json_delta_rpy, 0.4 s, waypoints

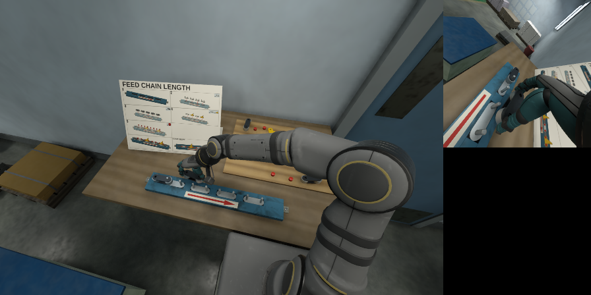R 315 352 946, 0 -1 -100, 10 99 -1, 72, tips 13 -3 105, 20 79 106, 5 83 105. Base. Head 13 50. Camera 14 177 1504, 62 14 -77, 23 -97 0

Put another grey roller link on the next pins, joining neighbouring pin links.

{"arm": {"position": {"x": -15.0, "y": 24.2, "z": 1.1}, "rotation": {"roll": 0.4, "pitch": 0.1, "yaw": 6.5}, "grip": 0.71, "thumb": {"thumb_x": 1.0, "thumb_y": 11.0, "thumb_z": 2.0}, "index": {"index_x": -1.2, "index_y": -5.0, "index_z": 0.5}, "middle": {"middle_x": 0.0, "middle_y": -7.0, "middle_z": 1.0}}, "base": {"forward": 0.1, "left": 0.1, "turn_left": 0.0}}
